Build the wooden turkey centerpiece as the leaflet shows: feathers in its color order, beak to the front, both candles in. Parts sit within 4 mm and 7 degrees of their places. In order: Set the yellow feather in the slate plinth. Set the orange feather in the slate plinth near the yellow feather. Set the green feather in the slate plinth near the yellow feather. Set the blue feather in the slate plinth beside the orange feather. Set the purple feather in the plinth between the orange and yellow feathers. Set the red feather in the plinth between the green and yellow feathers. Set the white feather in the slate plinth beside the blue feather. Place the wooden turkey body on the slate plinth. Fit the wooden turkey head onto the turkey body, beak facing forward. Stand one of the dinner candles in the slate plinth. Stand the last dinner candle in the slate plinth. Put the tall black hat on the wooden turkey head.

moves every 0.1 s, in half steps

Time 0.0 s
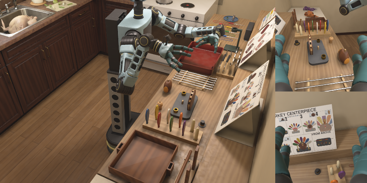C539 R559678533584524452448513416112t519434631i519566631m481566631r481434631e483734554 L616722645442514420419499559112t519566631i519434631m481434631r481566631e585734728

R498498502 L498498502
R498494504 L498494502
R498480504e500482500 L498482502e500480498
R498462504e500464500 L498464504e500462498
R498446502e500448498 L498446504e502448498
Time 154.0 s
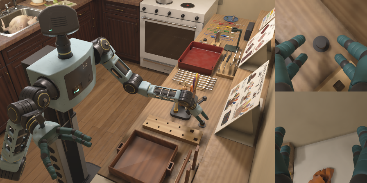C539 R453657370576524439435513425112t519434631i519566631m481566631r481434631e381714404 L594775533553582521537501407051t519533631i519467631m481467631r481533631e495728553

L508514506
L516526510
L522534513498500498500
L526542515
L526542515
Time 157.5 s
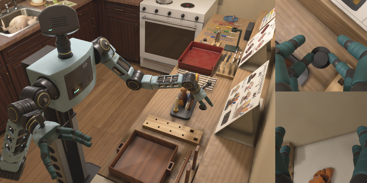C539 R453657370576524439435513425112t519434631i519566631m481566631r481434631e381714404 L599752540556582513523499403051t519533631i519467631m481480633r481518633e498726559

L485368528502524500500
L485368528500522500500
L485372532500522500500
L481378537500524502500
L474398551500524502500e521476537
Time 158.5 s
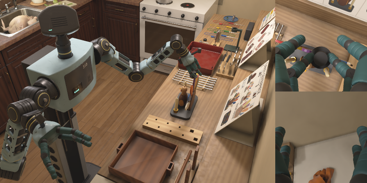C539 R453657371576524439435513425112t519434631i519566631m481566631r481434631e381714404 L584718567558581492487499401051t519533631i519467631m481480633r481518633e498725577

L453556587500518502500
L462568567500516502500
L475576543
L485578522
L492572510
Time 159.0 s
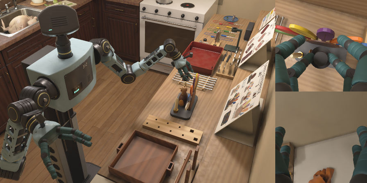C539 R453657371576524439435513425112t519434631i519566631m481566631r481434631e381714404 L577734578556582487478499402051t519533631i519467631m481480633r481518633e486733583

L496564504
L498548502
L498532500
L498516502
L498506502
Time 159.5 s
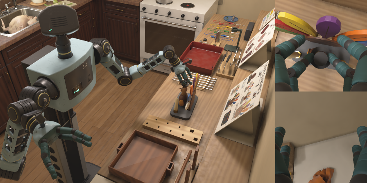C539 R453657371576524439435513425112t519434631i519566631m481566631r481434631e381714404 L577743578556582487478499402051t519533631i519467631m481480633r481518633e481736583

hold
L498500500500502500500
hold
hold
hold
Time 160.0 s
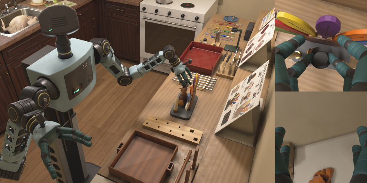C539 R453657370576524439435513425112t519434631i519566631m481566631r481434631e381714404 L577743578556582486477499403051t519533631i519467631m481480633r481518633e481736583

L498502500502500500500
L498506500
L498508500502500500500
L498506500
L498506500
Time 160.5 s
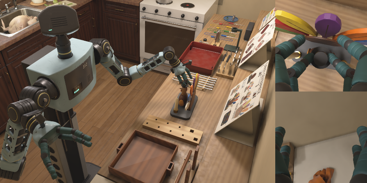C539 R453657370576524439435513425112t519434631i519566631m481566631r481434631e381714404 L577744578556582487477501403051t519533631i519467631m481480633r481518633e480737583

L498506500
L498506500
L498506502
L498508502
L498508502
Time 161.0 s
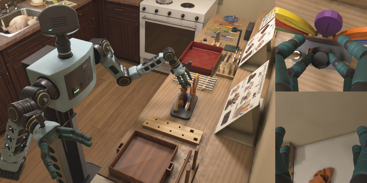C539 R453657370576524439435513425112t519434631i519566631m481566631r481434631e381714404 L577746578556582487477500403051t519533631i519467631m481480633r481518633e480737582

L498510500
L498510500
hold
hold
hold
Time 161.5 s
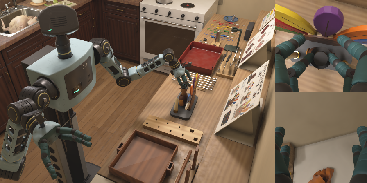C539 R453657370576524439435513425112t519434631i519566631m481566631r481434631e381714404 L577747578556582488477501403051t519533631i519467631m481480633r481518633e479737582

Lm500504499r500495499
Lm500501500r500501500
Lt500502500i500498500m500498500r500502500
Lm500497500r500503500
Lt500498500i500501500
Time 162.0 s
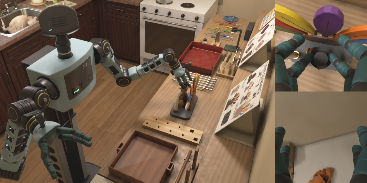C539 R453657370576524439435513425112t519434631i519566631m481566631r481434631e381714404 L577747578556582487477501403053t519534631i519466631m481479633r481520633e479737582

Lt500496500i500504500
Lm500492499r500509499
Lm500491499r500510499
Lm500493498r500508498
hold
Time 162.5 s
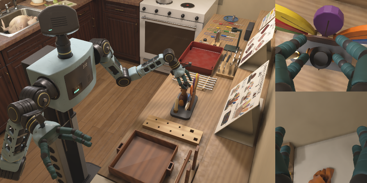C539 R453657370576524439435513425112t519434631i519566631m481566631r481434631e381714404 L577747578556582487477500403045t519531631i519470631m481470632r481530632e479737582

hold
hold
L496496502
L492490502
L486482504m500501500e498498510
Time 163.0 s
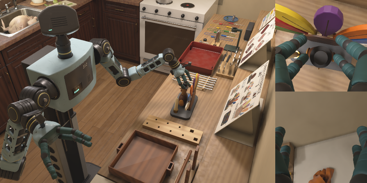C539 R453657370576524439435513425112t519434631i519566631m481566631r481434631e381714404 L577746578556582487477501403045t519531631i519470631m481469631r481530631e479737582

L480470507
L472458507
L466448509
L464436509
L464426509
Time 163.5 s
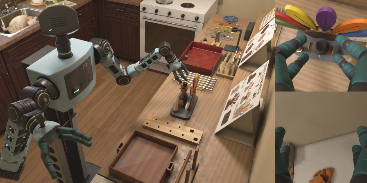C539 R453657370576524439435513425112t519434631i519566631m481566631r481434631e381714404 L570735579556582487477501403045t519531631i519470631m481470631r481530631e478737585

L466422509
L472424507
L478436507e526478515
L484450504e519480521
L488468504e511484520
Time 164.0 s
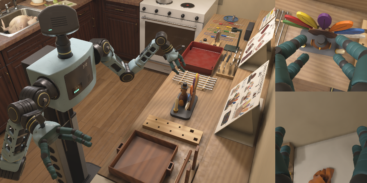C539 R453657370576524439435513425112t519434631i519566631m481566631r481434631e381714404 L565721580556582488477501403045t519531631i519470631m481470631r481530631e483733588

hold
hold
hold
hold
hold
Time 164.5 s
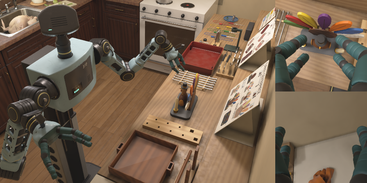C539 R453657370576524439435513425112t519434631i519566631m481566631r481434631e381714404 L565720581556582488477501403045t519531631i519470631m481470631r481530631e484732589

hold
hold
hold
hold
hold
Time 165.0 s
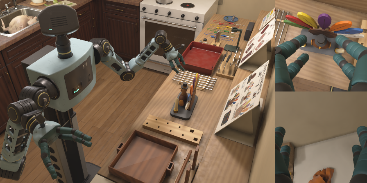C539 R453657371576524439435513425112t519434631i519566631m481566631r481434631e381714404 L565720581556582487477501403045t519531631i519470631m481470631r481530631e484732589

hold
hold
hold
hold
hold
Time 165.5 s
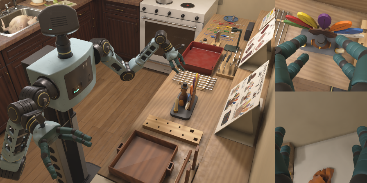C539 R453657370576524439435513425112t519434631i519566631m481566631r481434631e381714404 L565720581556582487477501403045t519531631i519470631m481470631r481530631e484732589

done
